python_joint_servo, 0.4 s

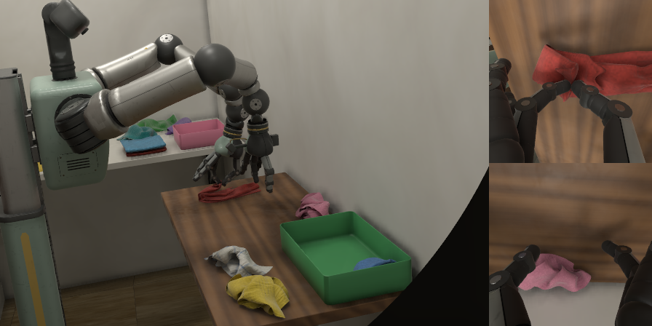R joints 114 24 -115 97 -72 20 68, 545 -122 104, 0 1 -100, -6 100 1, 79, tips 0 -49 145, 23 101 131, 0 48 147, -23 101 131. L joints 110 15 -124 91 -71 35 -31, 484 115 55, -32 6 -95, 93 -19 -32, 0, tips 0 10 144, 23 -78 145, 0 -7 145, -23 -84 143. Torso joints 649. Base. Camera -3 -1859 686, 27 92 -27, 95 -30 -9
right.servo_j([1.984, 0.418, -2.014, 1.699, -1.249, 0.341, 1.192])
right.gripper.move(0.079)
right.move_thumb(0.000, -0.049, 0.145)
right.move_index(0.023, 0.101, 0.131)
right.move_middle(0.000, 0.048, 0.147)
right.move_ring(-0.023, 0.101, 0.131)
left.servo_j([1.924, 0.266, -2.158, 1.589, -1.241, 0.619, -0.544])
left.gripper.move(0.000)
left.move_thumb(0.000, 0.010, 0.144)
left.move_index(0.023, -0.078, 0.145)
left.move_middle(0.000, -0.007, 0.145)
left.move_ring(-0.023, -0.084, 0.143)
torso.move(0.649)
base.move(0.000, 0.000, 0.000)

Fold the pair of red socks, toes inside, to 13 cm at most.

right.servo_j([1.984, 0.419, -2.014, 1.700, -1.249, 0.341, 1.192])
right.gripper.move(0.080)
right.move_index(0.023, 0.103, 0.129)
right.move_ring(-0.023, 0.103, 0.129)
left.servo_j([1.891, 0.231, -2.178, 1.519, -1.245, 0.638, -0.558])
left.move_thumb(0.000, 0.003, 0.141)
left.move_index(0.023, -0.079, 0.145)
left.move_middle(0.000, 0.003, 0.141)
left.move_ring(-0.023, -0.089, 0.140)
